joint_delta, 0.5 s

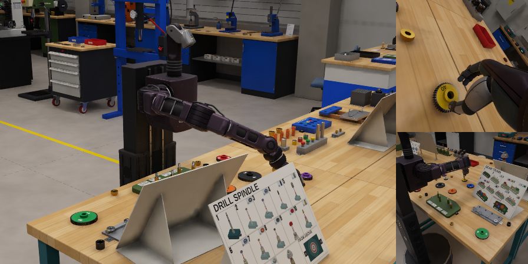R joints 92 13 -118 69 -97 30 -151, 618 29 914, 0 0 -100, 81 59 0, 42, tips 13 12 104, 20 66 105, 5 67 105, -8 33 55, -18 33 50. Torso joints 691. Base. Camera 1506 -1553 1671, -62 73 -29, 76 65 2

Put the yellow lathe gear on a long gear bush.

R467490495470493483490489t500506500i500495500m500495500r500501500l501499501 B500500500
